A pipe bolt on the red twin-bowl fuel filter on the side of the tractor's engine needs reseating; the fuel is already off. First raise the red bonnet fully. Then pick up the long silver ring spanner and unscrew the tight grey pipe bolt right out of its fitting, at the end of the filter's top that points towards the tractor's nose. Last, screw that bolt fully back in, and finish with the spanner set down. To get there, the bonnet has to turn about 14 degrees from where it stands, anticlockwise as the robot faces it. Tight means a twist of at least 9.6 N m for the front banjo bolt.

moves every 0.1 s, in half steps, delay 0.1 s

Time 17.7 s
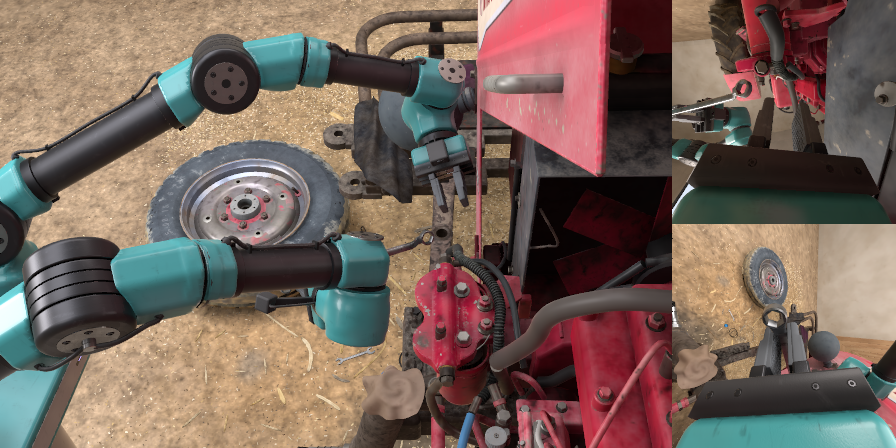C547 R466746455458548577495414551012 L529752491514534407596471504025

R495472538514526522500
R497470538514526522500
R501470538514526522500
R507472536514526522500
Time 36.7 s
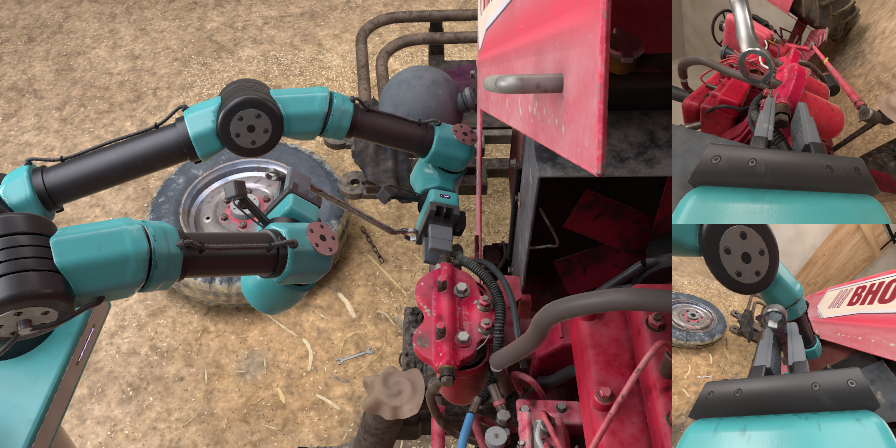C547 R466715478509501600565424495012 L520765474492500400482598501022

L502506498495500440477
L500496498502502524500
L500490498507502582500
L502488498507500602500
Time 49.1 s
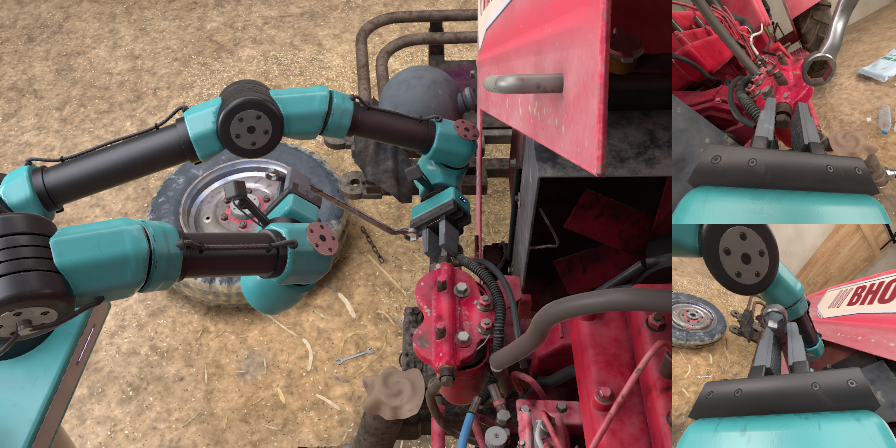C547 R466715478510501600565424495012 L522763474491500400420560507025

L492508502491500408500
L494510500491500400500
L498512500491500398500
L500512500490500394500
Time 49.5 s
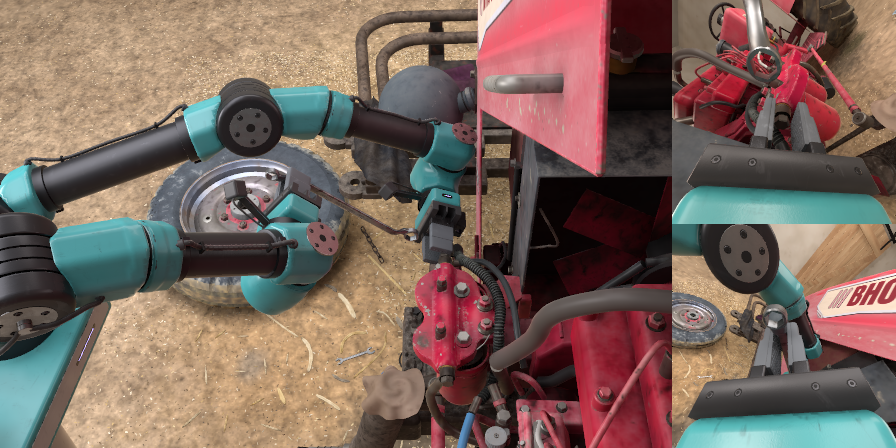C547 R466715478509501600565424495012 L520764474492500400474597502022

L500510500493500414477
L500500498500502490500
L500492500505502564500
L500490500507500598500
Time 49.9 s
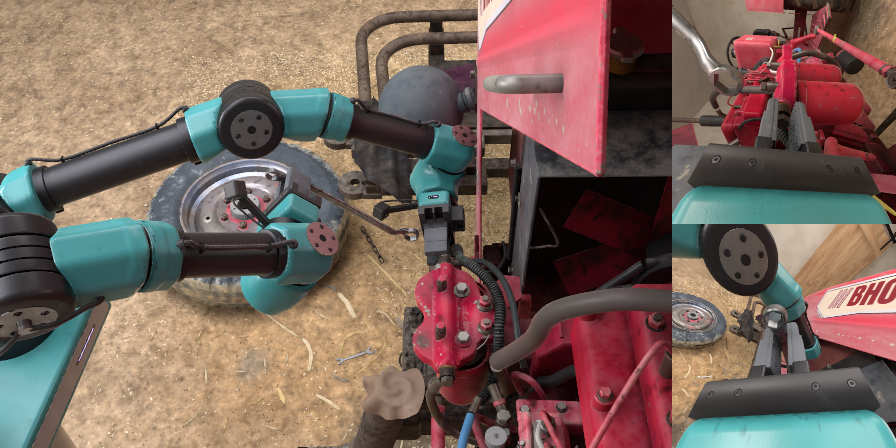C547 R466715478510501600565424495012 L520765474491501400506600500016

L502488498508498604500
L506490498509500602500
L508490498509500602500
L508492498507500588500
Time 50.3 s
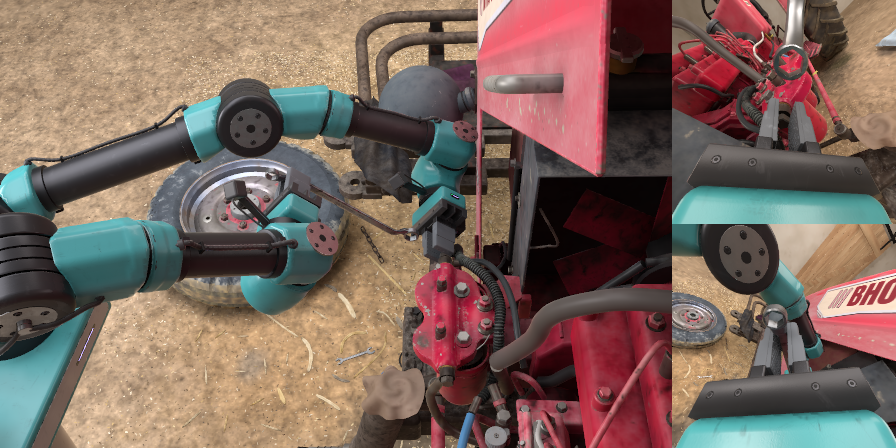C547 R466715478510501600565424495012 L521763474491500400435576506015

L504496498505500550500
L502498498500500516500
hold
hold
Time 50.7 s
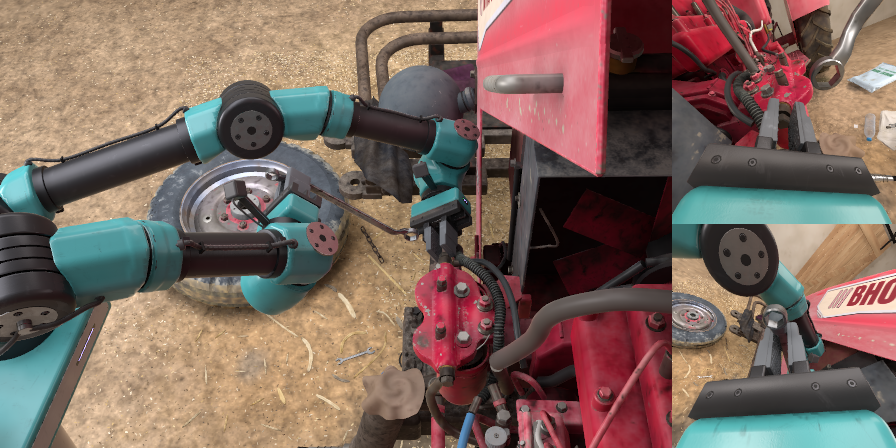C547 R466715478510501600565424495012 L522762474491500400414551507015

L496502498495500458510
L492506500493500416507
L492508500491500402500
L494510502491500400500
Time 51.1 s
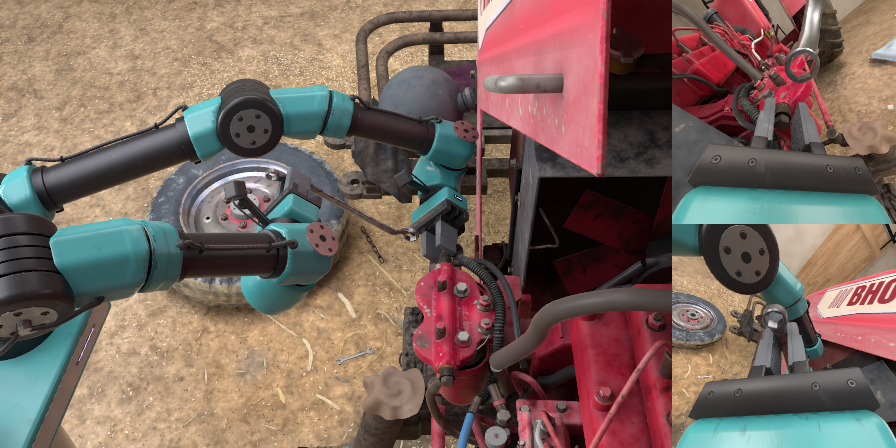C547 R466715478510501600565424495012 L521763474492500400441580505022

L498512500491500398500
L500512500490500396500
L500510500493500414477
L500502498500500490500
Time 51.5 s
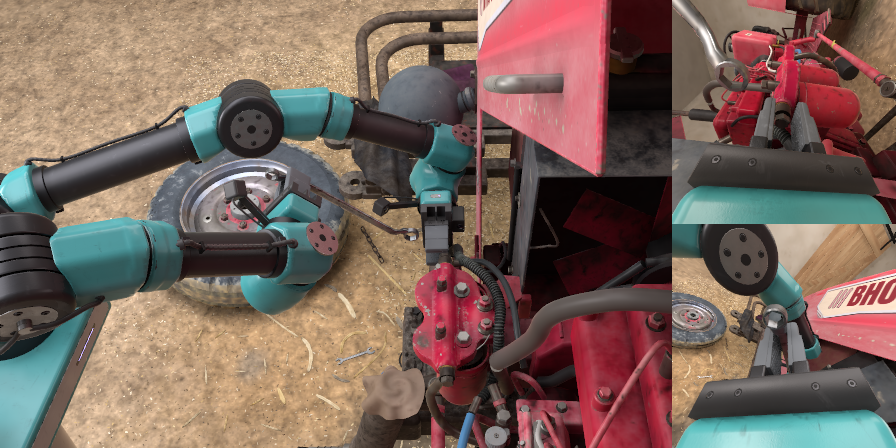C547 R466715478509501600565424495012 L520766474492500400512599499018

L500494500505500564500
L500490500507500596500
L502488498509500602500
L506490498509500602500
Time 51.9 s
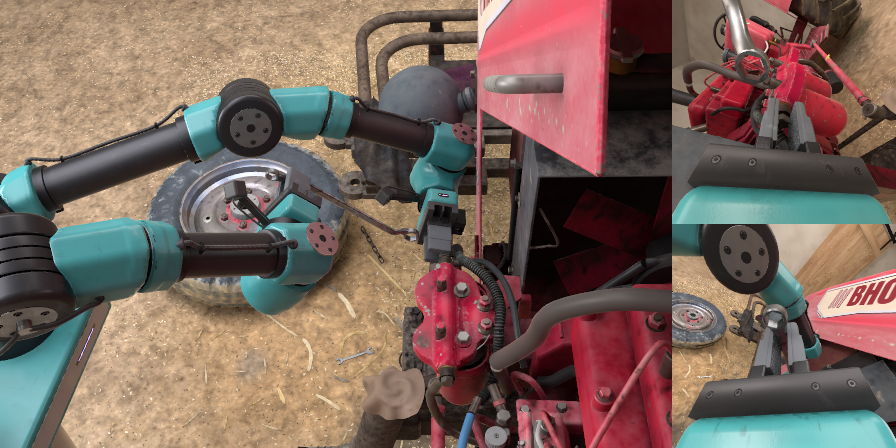C547 R466715478510501600565424495012 L521764474492500400468595503015

L508490498507500602500
L506494498507500576510
L500500498500500502507
L494506500493500434500
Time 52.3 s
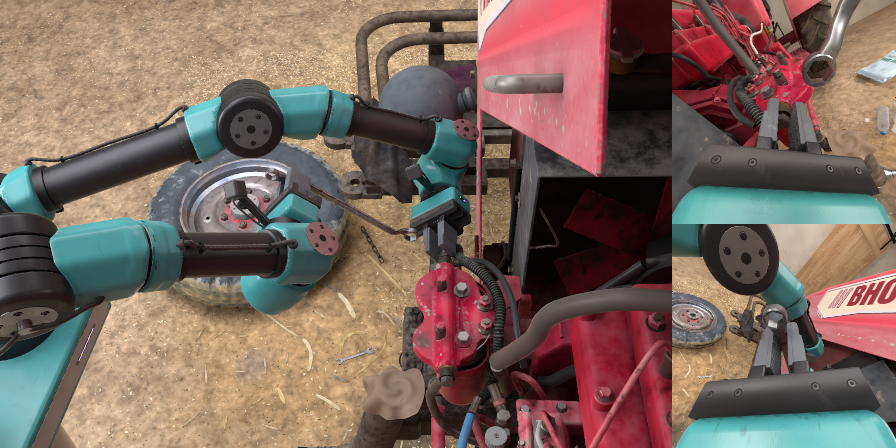C547 R466715478510501600565424495012 L522763474492500400421560507021

L494508502491500404500
L496510502491500398500
L496512500490500396500
L498512500490500396500
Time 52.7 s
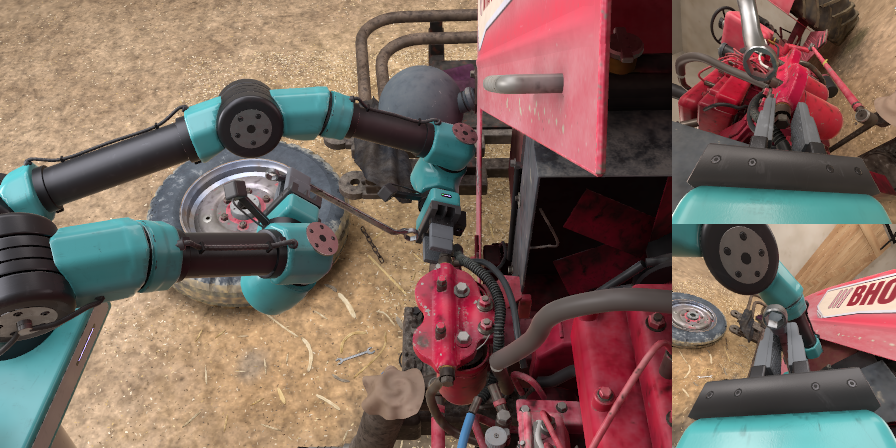C547 R466715478510501600565424495012 L521765474492500400479598502022

L500508500495500428477
L500500500502500506500
L500490500507500572500
L502488500507500600500
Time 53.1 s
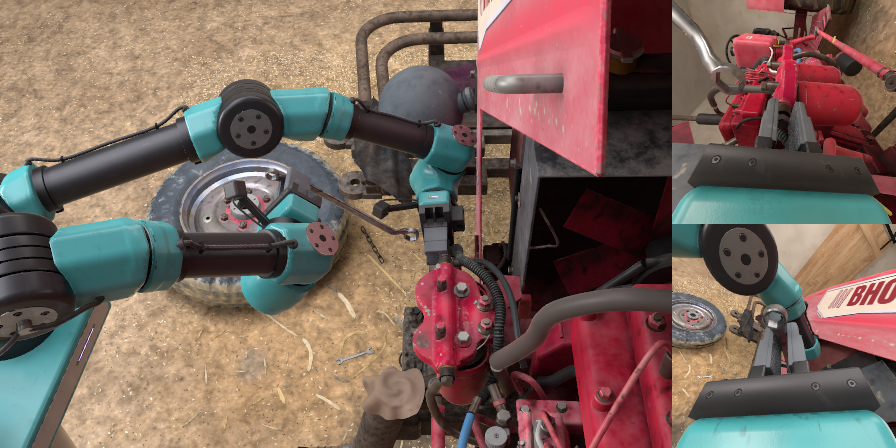C547 R466715478510501600565424495012 L520765474492500400502600500016

L504488500507500602500
L506490500509500602500
L508490498509500602500
L506494498505500564510
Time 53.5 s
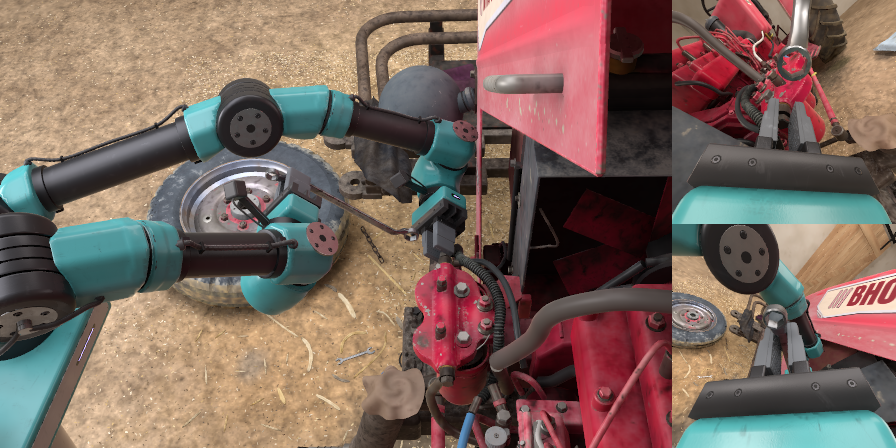C547 R466715478510501600565424495012 L521763474492500400432573506015

L500502500498500486507
L494506500493500424500
L492510500493500402500
L494510500491500398500
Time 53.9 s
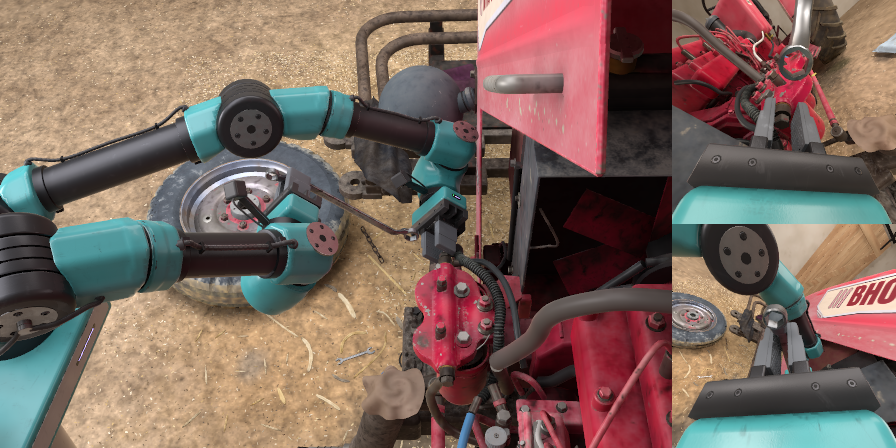C547 R466715478510501600565424495012 L521763474492500400446584504022

L498512500490500396500
L500512500490500394500
L500508500495500438477
L500498500502500524500
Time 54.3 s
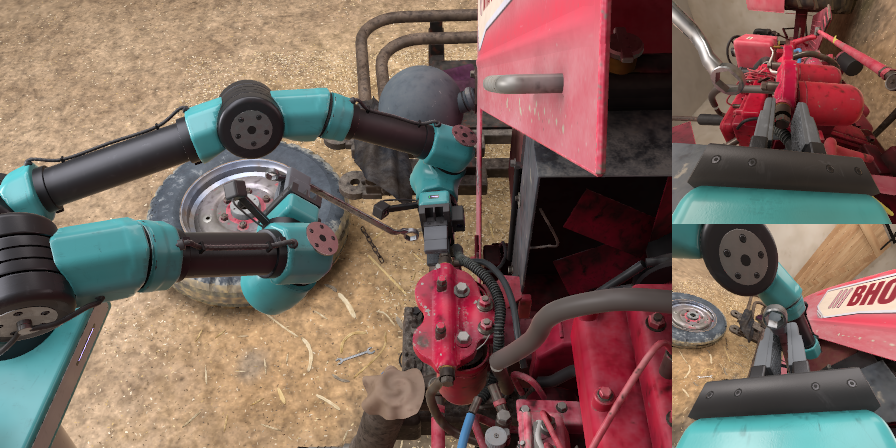C547 R466715478510501600565424495012 L520766474492500400517598499022

L500490500507500582500
L502488500509500602500
L504488500509500602500
L506490500509500600500
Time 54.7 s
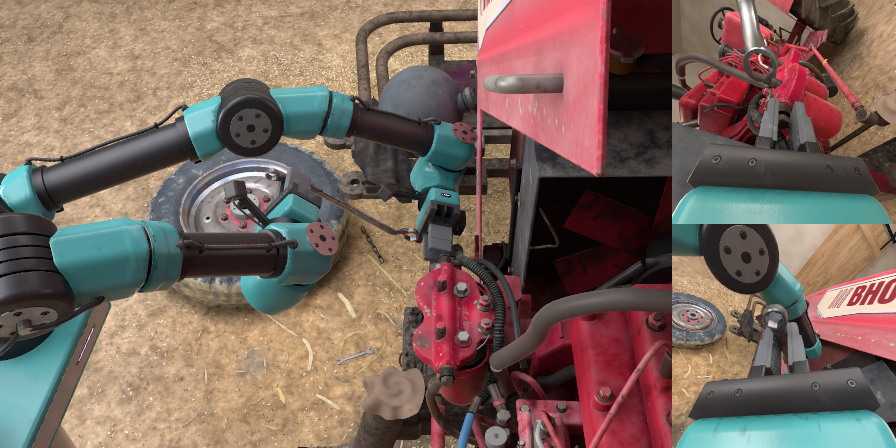C547 R466715478510501600565424495012 L521764474492500400461592504015

L508490500509500602510
L506496500505500550507
L498502500498500470500
L492508500493500418500
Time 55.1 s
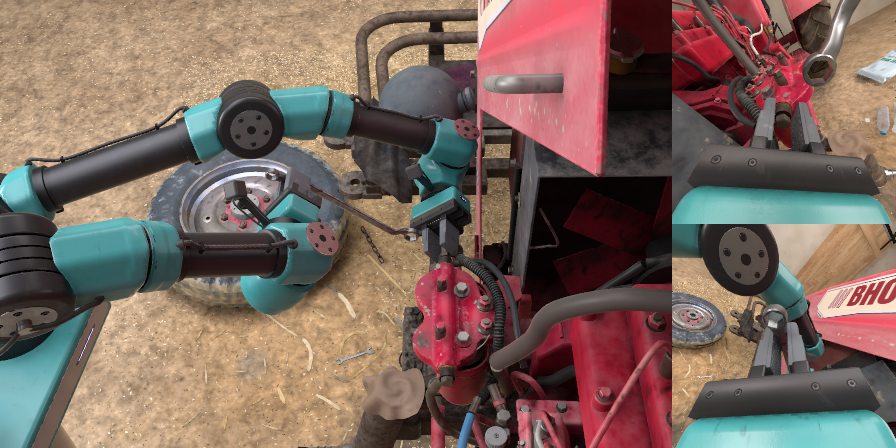C547 R466715478510501600565424495012 L522763474491500400423564507022

L494510500491500400500
L496512500490500396500
L498512500490500396500
L500512500491500398477
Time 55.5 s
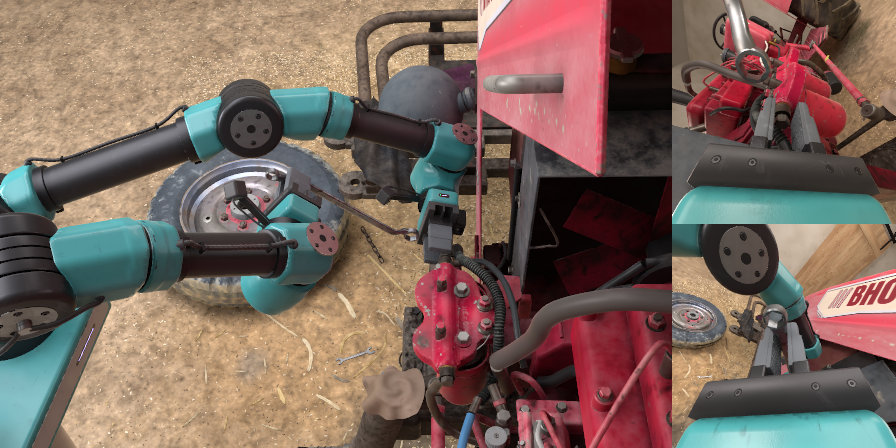C547 R466715478510501600565424495012 L520765474492500400486599501022

L500506500495500456500
L500494500505500540500
L500490500509500590500
L502488500510500604500
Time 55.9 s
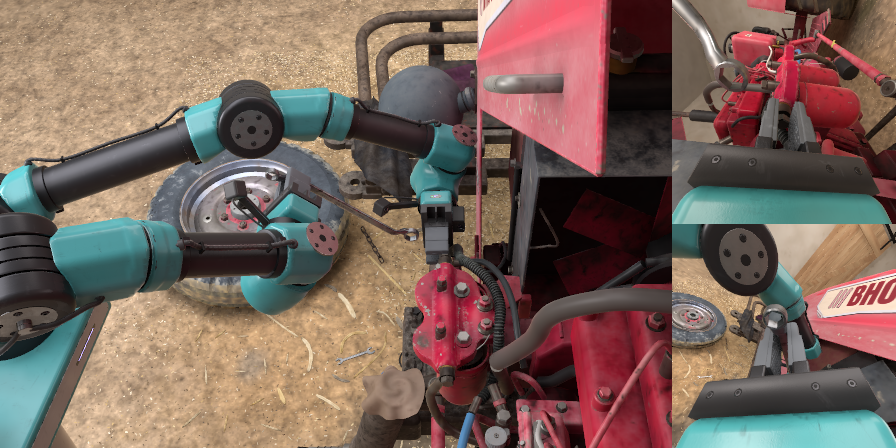C547 R466715478510501600565424495012 L520765474492500400495600501015

L504488500509500602500
L506490500509500600500
L508492500507500596510
L504496500502500534507
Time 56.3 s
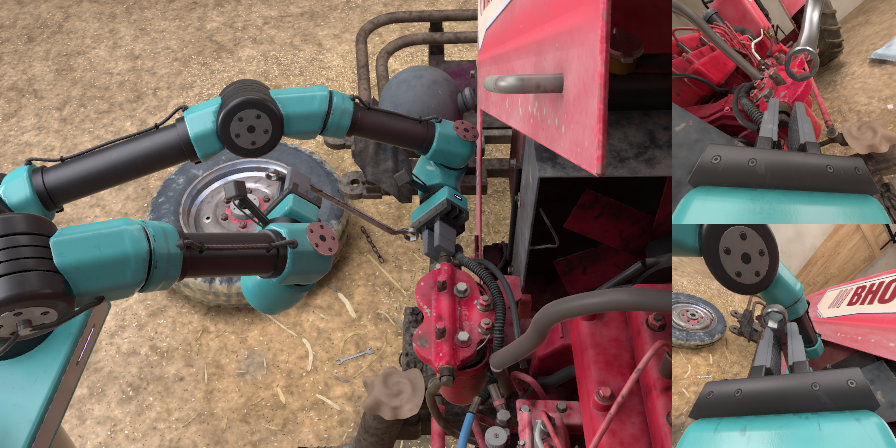C547 R466715478510501600565424495012 L521763474491500400427568506015

L496504500495500456500
L492508500493500410500
L494510500491500398500
L496510500491500398500
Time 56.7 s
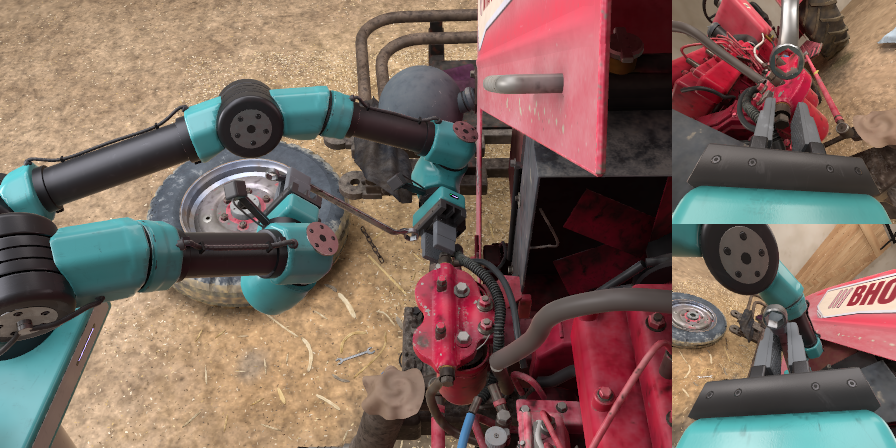C547 R466715478510501600565424495012 L521764474491500400454589504022

L498514500491500398500
L500512500493500404477
L500504500498500472500
L500492500505500552500
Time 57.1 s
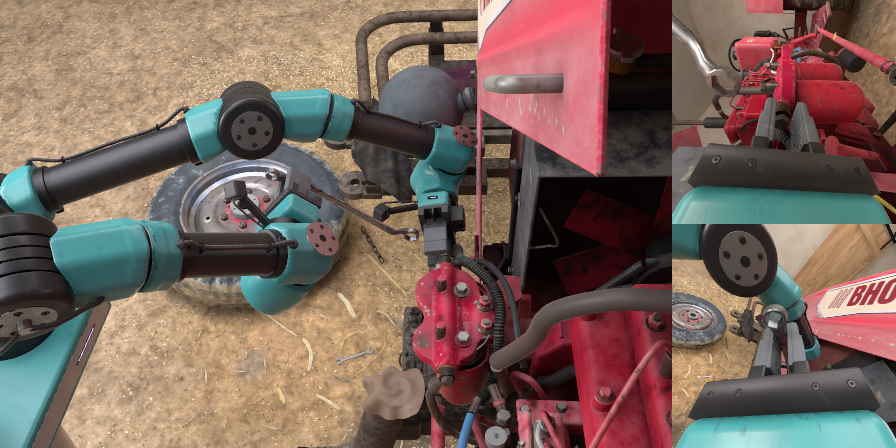C547 R466715478510501600565424495012 L520766474491500400520598499017

L502490500509500594500
L504488500509500602500
L506490500509498602500
L508490500510498604500
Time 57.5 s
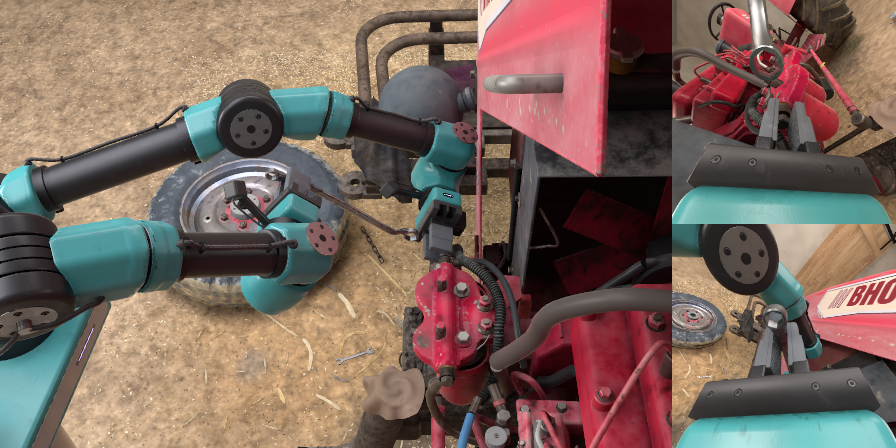C547 R466715478510501600565424495012 L521764474491500400455589504015

L508492500507500588510
L502498500502500518507
L496504500495500444500
L494508500491500408500
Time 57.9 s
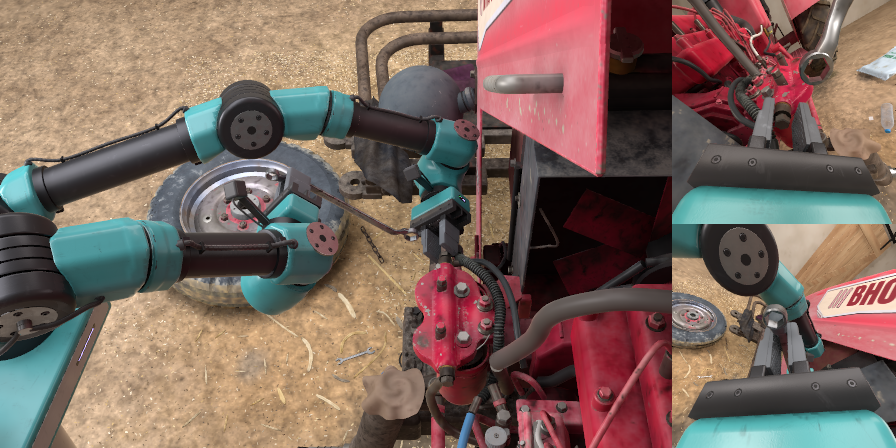C547 R466715478510501600565424495012 L521763474491500400427568507022

L494512502491500400500
L496512500491498398500
L498512500490500394500
L500510500493500414477
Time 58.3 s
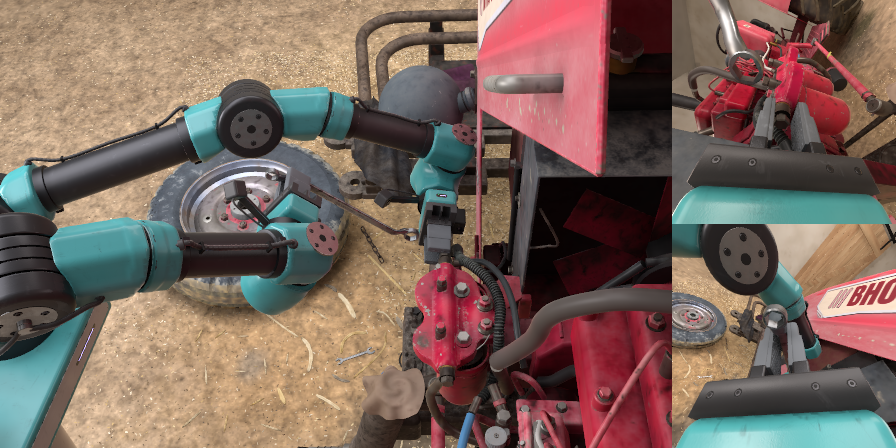C547 R466715478510501600565424495012 L520765474492500400494600500022

L500500500500500490500
L500492500507500564500
L502490500509500596500
L504488500510500604500
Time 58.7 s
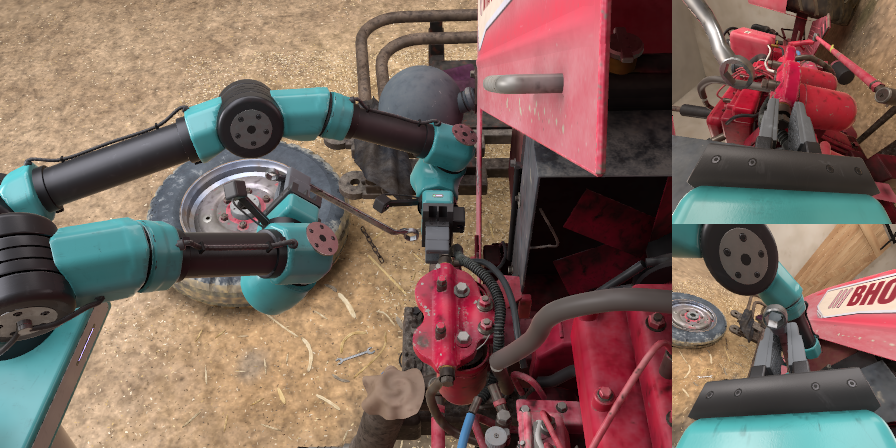C547 R466715478510501600565424495012 L520765475492500400487599501015

L506490500509500602500
L508490500509500602500
L508492500507500588500
L506496500505500550500
